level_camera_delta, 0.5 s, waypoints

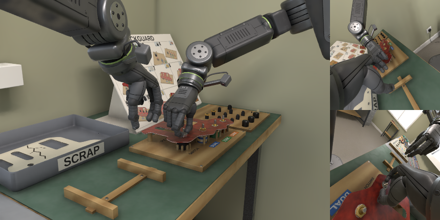R 44 243 653, -3 100 -5, -50 -6 -87, 11, tips 14 22 91, 15 55 90, 5 36 57, -8 33 52, -18 33 47. L -37 164 532, 0 100 0, -52 0 -85, 40, tips 13 -13 104, 20 -66 105, 6 -65 105, -8 -34 56, -18 -33 50. Base. Camera 273, 0 26 96, 100 -1 0

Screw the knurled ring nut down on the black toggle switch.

R498499497498452500489t501509497i501493498m500500502r500500500l500500501 L498500499500500500499t500500500i500501500m500499500r499500500l500500500 B500500500
